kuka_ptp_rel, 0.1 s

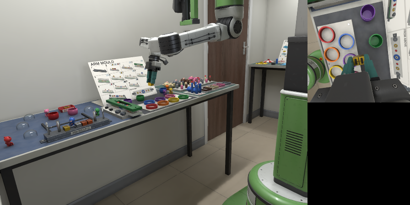R joints -90 81 90 109 -67 -99 -113, 665 299 927, -3 27 -96, 99 11 0, 29. Torso joints 407. Base. Camera -474 998 1171, 82 -51 -27, -54 -84 -7

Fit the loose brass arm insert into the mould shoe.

PTP_REL {A1 0.09, A2 -0.03, A3 0.03, A4 -0.12, A5 0.03, A6 0.02, A7 0.03}
GRIP(0.9)
SET_base({forward -6.3, left 18.9, turn_left -0.01})
